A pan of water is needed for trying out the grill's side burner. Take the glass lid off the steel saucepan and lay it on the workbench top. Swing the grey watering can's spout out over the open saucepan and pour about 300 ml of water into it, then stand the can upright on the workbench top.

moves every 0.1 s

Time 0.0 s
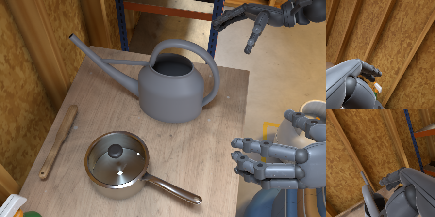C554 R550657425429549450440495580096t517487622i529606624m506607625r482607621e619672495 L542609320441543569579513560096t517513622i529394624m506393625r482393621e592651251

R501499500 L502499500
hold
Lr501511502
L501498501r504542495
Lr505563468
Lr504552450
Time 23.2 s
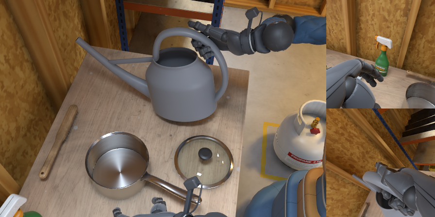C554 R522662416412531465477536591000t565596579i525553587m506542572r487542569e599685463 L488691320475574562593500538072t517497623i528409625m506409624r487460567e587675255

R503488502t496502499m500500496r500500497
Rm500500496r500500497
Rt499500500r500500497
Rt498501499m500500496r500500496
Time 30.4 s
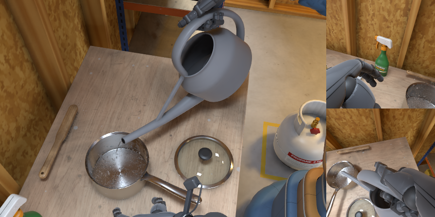C554 R533648413506571430436556552000t567595579i525545581m506536562r487537563e600647468 L488691320475574562593500538072t517497623i528409625m506409624r487460567e587674255

Ri500499495
hold
Rm500501496
Ri500499495
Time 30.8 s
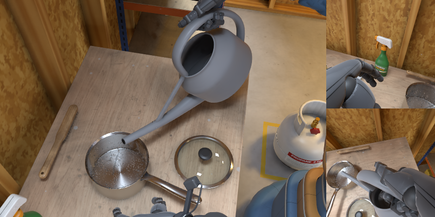C554 R533648413506571430436557552000t567595579i524544580m506536562r487537563e600647468 L488691320475574562593500538072t517497623i528409625m506409624r487460567e587674255

hold
Rm500501496
Ri500499495
hold
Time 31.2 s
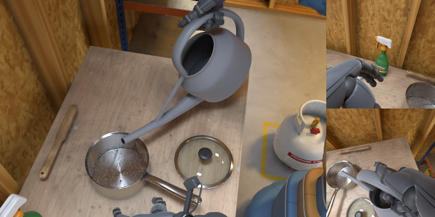C554 R533648413506571430436557552000t567595579i524544579m506535562r487537563e600647468 L488691321475574562593500538072t517497623i528409625m506409624r487460567e587674255

Rm500501496
Ri500499495
hold
Rm500501496
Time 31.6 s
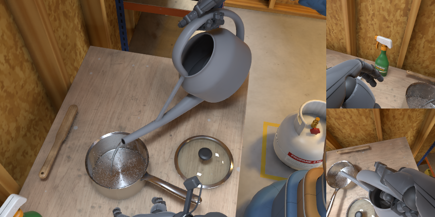C554 R533648413506571430436557552000t567595579i524543579m506535561r487537563e600647468 L488691321475574562593500538072t517497623i528409625m506409624r487460567e587674255

hold
Ri500499495
Rm500501496
Rr500501496
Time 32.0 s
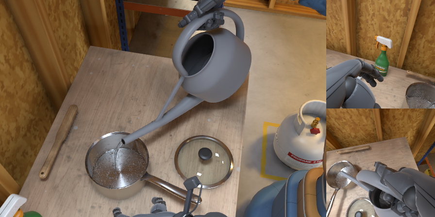C554 R533648413506571430436557552000t567595579i524542578m506535561r487537563e600647468 L488691321475574562593500538072t517497623i528409625m506409624r487460567e587674255

hold
Ri500499495m500501496
hold
hold
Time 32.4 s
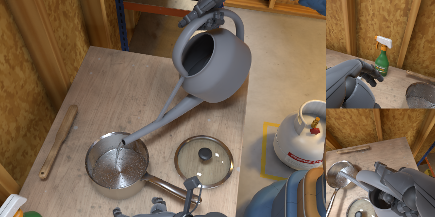C554 R533648413506571430436557552000t568595579i524542578m506535560r487537562e600647468 L488691320475574562593500538072t517497623i528409625m506409624r487460567e587674255

Rm500501496
hold
hold
hold
